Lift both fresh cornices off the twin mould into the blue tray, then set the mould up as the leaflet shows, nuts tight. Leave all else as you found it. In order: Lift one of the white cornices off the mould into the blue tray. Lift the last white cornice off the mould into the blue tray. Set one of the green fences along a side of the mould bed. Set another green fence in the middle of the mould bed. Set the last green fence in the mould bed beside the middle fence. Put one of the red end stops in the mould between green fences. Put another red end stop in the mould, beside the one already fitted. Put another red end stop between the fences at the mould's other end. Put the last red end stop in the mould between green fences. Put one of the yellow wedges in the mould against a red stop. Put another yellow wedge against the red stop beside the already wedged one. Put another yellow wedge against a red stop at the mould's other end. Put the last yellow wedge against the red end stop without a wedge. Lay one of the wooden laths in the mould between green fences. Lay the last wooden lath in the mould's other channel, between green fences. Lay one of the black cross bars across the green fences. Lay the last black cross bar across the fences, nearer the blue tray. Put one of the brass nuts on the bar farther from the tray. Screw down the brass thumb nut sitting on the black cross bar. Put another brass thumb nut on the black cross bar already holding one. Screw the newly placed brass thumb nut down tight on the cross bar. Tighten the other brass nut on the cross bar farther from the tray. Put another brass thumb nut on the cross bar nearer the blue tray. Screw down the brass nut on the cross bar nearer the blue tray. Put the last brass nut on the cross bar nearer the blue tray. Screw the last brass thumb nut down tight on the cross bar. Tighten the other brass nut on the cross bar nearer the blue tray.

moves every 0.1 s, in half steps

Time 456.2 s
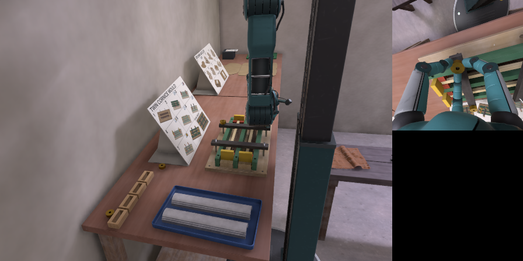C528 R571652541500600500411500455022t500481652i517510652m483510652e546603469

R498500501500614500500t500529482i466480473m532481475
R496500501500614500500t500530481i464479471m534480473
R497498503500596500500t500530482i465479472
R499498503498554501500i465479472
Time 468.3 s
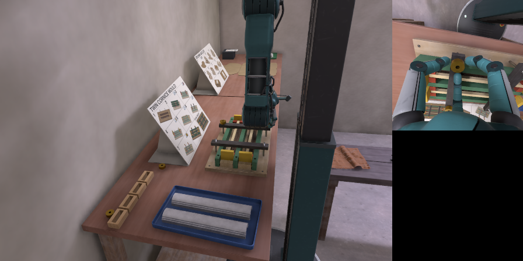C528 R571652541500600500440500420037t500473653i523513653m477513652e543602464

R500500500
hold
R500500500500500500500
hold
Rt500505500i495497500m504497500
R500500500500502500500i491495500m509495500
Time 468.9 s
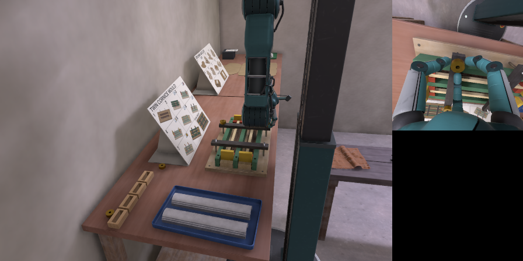C528 R571652541500600500442500418033t500476653i521512653m478512653e542602464

R500500500500504500500t500506500i495497500m506497500
R500500500500506500500t500506500i495497500m505497500
R500500500500510500500t500505498i493496497m506497497
R500500500500518500500t500516492i478487487m520488488
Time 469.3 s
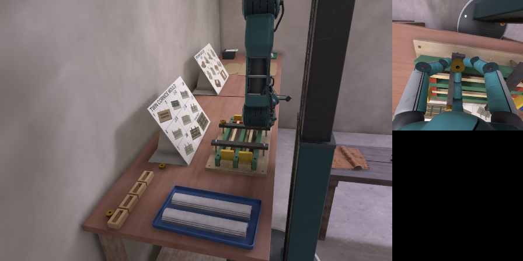C528 R571652541500600500438500422025t500479653i518510653m483510653e543602464

R500500500500540500500t500525485i468481476m530483477
R499500498498574501500t500521488i473484481m525486483
R499498498498600501500t500520489
R499498498500612500500t500521488i471483480m526485482
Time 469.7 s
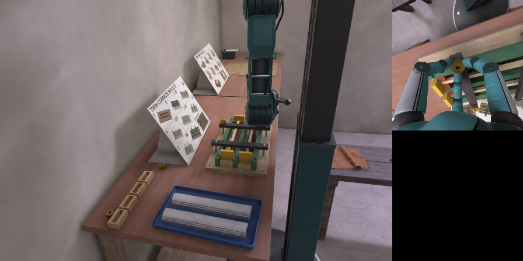C528 R571652542500600500406500466022t500480652i517510652m484509652e546603469

R499498498500614500500t500524486i468482476m529483479
R499498498500612500500t500527484i465480473m532482475
R497498499500592500500t500528483i464479471m533481474
R497498499500550500500
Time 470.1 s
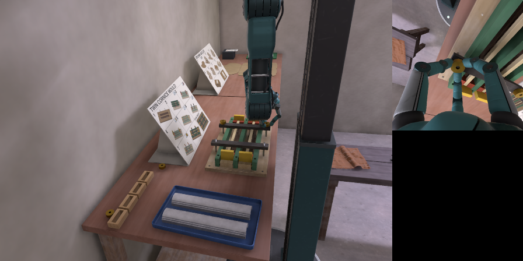C528 R571652542500600501406500535021t500481652i517510652m485509651e548605482

R497496499498516501500
hold
hold
R497498497500496500500t500516492i478487487m520489488
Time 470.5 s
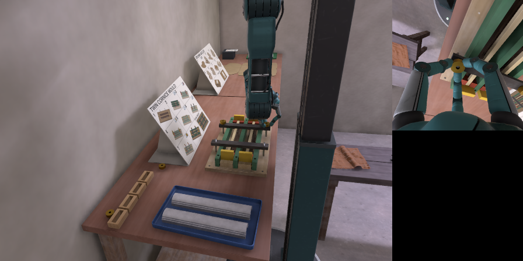C528 R571652542500600500407500538021t500481651i517510652m484509651e548605483

R497498497500494500500t500502499i498499499m502499499
R497498497500488500500t500499500i501500500m499500500
R497498499500476500500t500499500i501501500m499501500
R497500499501440502500t500499500i501501500m499501500
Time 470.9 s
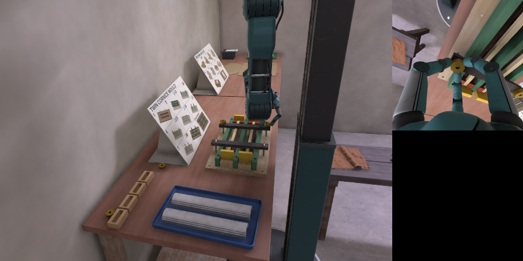C528 R571652542500600500405501530026t500478652i519511653m482510652e548605482

R497500499501404502500t500498499i502501499m499501499
R499500496500386500500t500495500i504503500m496503500
R499498498502384499500t500495500
R500500500502388499500t500495500
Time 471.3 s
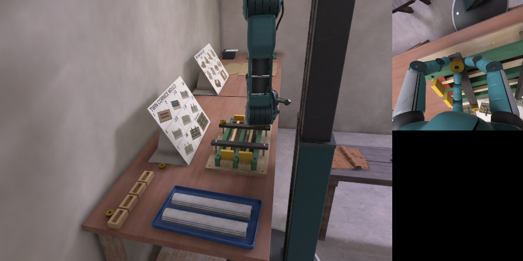C528 R570652541500600499414499449035t500473652i523513653m479512652e546603470

R500500500502396499500t500499500
R503500501502428499500
R503498501502466499500
hold
